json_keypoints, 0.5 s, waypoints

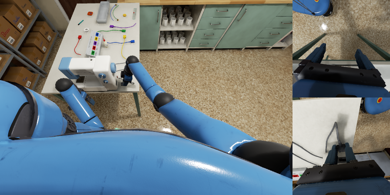R 517 231 867, -9 35 -93, -96 -28 -1, 27. L 324 462 872, 0 0 -100, 0 100 0, 94. Camera 90 9 1598, 41 6 -91, 14 -99 0
{"right": {"points": [528.4, 190.0, 979.2, 539.8, 237.9, 867.3, 494.9, 225.0, 866.9]}, "left": {"points": [323.6, 461.4, 991.9, 323.6, 518.7, 872.0, 323.5, 404.7, 871.7]}}

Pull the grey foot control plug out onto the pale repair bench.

{"right": {"points": [531.3, 193.9, 961.6, 536.4, 231.2, 846.3, 503.1, 218.9, 846.3]}, "left": {"points": [323.6, 461.4, 991.9, 323.6, 518.7, 872.0, 323.5, 404.7, 871.8]}}
